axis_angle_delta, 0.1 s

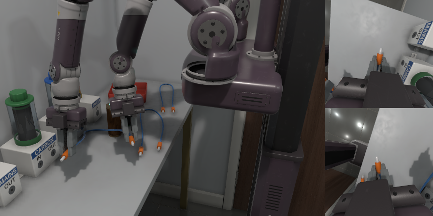R 283 168 909, -16 17 -97, 85 52 -5, 14. L 421 288 910, -2 20 -98, 100 8 0, 14. Base. Camera -32 875 1382, 26 -86 -44, -96 -30 0

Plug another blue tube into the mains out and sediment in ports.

right position: -1.0 -3.4 3.9; rotation: -0.02 0.13 -0.99 19.2; gripper: 0.0
left position: 1.2 1.4 4.0; rotation: -0.04 0.11 -0.99 13.1; gripper: 0.0
base: 0.0 0.0 0.0
